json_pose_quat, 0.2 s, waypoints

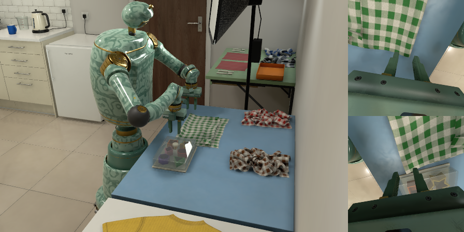R 342 -175 845, -1 -1 -100, 100 -9 0, 33. L 362 135 844, 1 0 -100, -100 3 -1, 33. Base. Camera 737 -1626 1638, -24 87 -43, 97 25 -2
{"right": {"position": [0.342, -0.175, 0.845], "rotation": [0.001, 0.739, 0.674, -0.005], "gripper": 0.033}, "left": {"position": [0.362, 0.135, 0.844], "rotation": [0.003, -0.698, 0.716, -0.002], "gripper": 0.033}, "base": [0.000, 0.000, 0.000]}

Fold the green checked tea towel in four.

{"right": {"position": [0.339, -0.174, 0.845], "rotation": [0.002, 0.727, 0.686, 0.001]}, "left": {"position": [0.358, 0.135, 0.844], "rotation": [0.005, -0.685, 0.728, -0.006]}}
